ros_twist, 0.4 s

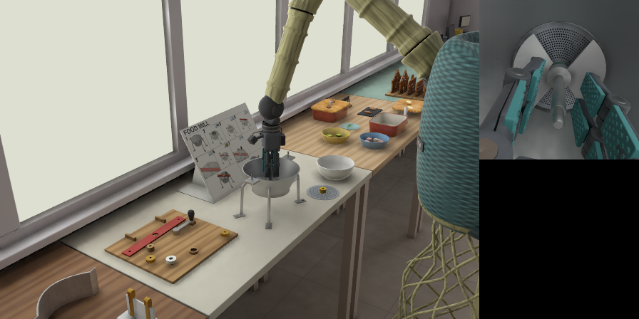R 612 -330 160, 0 1 -100, 18 -98 0, 40. Base. Camera 590 1313 916, 7 -91 -40, -100 -7 -2

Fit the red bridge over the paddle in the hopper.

twist: {linear: {x: 0.006, y: 0.004, z: 0.137}, angular: {x: 0.00, y: 0.00, z: 0.02}}
gripper: {position: 0.040}
cmd_vel: {linear: {x: 0.000, y: 0.000}, angular: {z: 0.000}}
